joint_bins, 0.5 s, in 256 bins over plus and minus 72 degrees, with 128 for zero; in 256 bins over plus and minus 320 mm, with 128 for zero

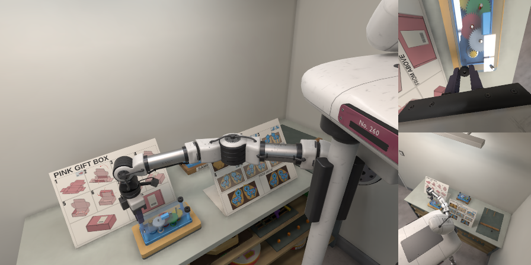R joints -65 91 -94 38 -87 89 159, 315 700 94, 0 0 -100, -83 -56 0, 22. Torso joints 662. Base. Camera -270 436 730, 89 2 -46, -3 -100 -9

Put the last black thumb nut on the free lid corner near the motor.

128 128 128 128 128 128 128 73 128 128 128 128
